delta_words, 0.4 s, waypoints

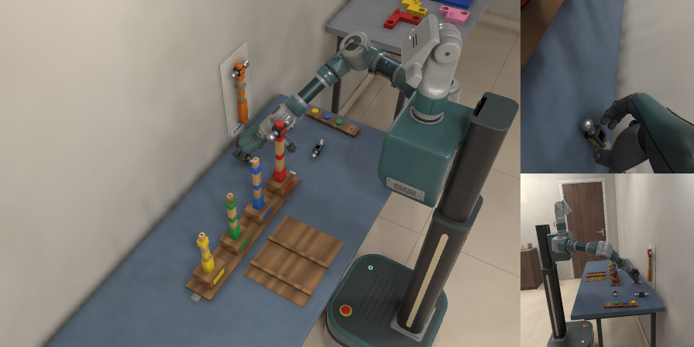R -104 1273 1243, -29 86 42, -82 0 -57, 35, tips 15 22 124, 23 71 126, 6 72 125, -10 40 66, -22 39 60. Base. Camera 1304, -3 74 67, 100 4 0

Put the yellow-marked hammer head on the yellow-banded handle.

R down 13 tipaway 0 close 15t501507499i500495499m500496500r500500499l501500500 B500500500
